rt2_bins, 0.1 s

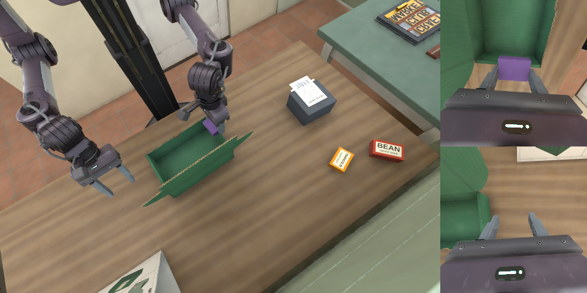R 469 -245 140, 43 2 -90, 5 -100 0, 60. L 443 93 119, 0 0 -100, -100 -4 0, 58. Base. Camera 786 -39 732, -39 15 -91, 54 84 -9

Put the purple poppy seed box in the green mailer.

0 128 128 128 128 128 128 116 129 117 122 128 128 128 128 128 128 128
